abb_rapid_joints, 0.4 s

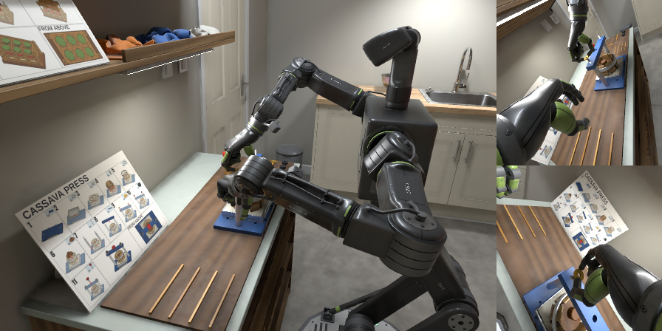R joints 114 9 -106 99 76 -57 69, 466 101 226, 1 0 -100, 87 50 1, 9, tips 18 29 107, 18 63 108, 6 45 64, -10 41 57, -22 42 52. L joints 123 95 -114 113 124 -58 -43, 391 333 238, 15 -21 -97, -56 79 -26, 35, tips 15 -22 124, 24 -72 125, 6 -72 125, -10 -40 66, -21 -39 60. Torso joints 428. Base. Camera 164 1076 699, 24 -88 -40, -96 -27 0
T_ROB_R: MoveAbsJ [113.6,8.9,-105.9,99.2,75.8,-57.1,69.2], vmax, fine, tool0;
T_ROB_R: g_MoveTo 9.4;
T_ROB_R: Set_thumb [17.7,29.4,106.6];
T_ROB_R: Set_index [17.9,63.2,108.3];
T_ROB_R: Set_middle [6.1,44.6,64.0];
T_ROB_R: Set_ring [-9.6,41.5,57.4];
T_ROB_R: Set_little [-21.8,41.5,51.9];
T_ROB_L: MoveAbsJ [123.3,95.4,-114.3,113.3,124.1,-58.2,-43.2], vmax, fine, tool0;
T_ROB_L: g_MoveTo 35.4;
T_ROB_L: Set_thumb [15.0,-21.7,124.1];
T_ROB_L: Set_index [23.9,-72.0,125.3];
T_ROB_L: Set_middle [6.4,-72.2,125.5];
T_ROB_L: Set_ring [-9.9,-40.1,65.6];
T_ROB_L: Set_little [-21.4,-39.1,59.7];
Set_torso [427.9];
Set_base [0.0,0.0,0.0];

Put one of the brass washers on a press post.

T_ROB_R: MoveAbsJ [113.7,9.2,-105.9,99.6,75.6,-57.1,69.3], vmax, fine, tool0;
T_ROB_R: g_MoveTo 0.0;
T_ROB_R: Set_thumb [17.1,31.4,105.4];
T_ROB_R: Set_index [18.8,57.9,105.9];
T_ROB_R: Set_ring [-9.7,40.9,58.0];
T_ROB_R: Set_little [-21.6,41.6,51.8];
T_ROB_L: g_MoveTo 35.7;
T_ROB_L: Set_thumb [14.8,-21.5,124.6];
T_ROB_L: Set_index [23.7,-72.7,125.7];
T_ROB_L: Set_ring [-9.9,-40.2,65.7];
T_ROB_L: Set_little [-20.7,-39.1,58.9];
Set_base [0.0,-0.1,0.0];
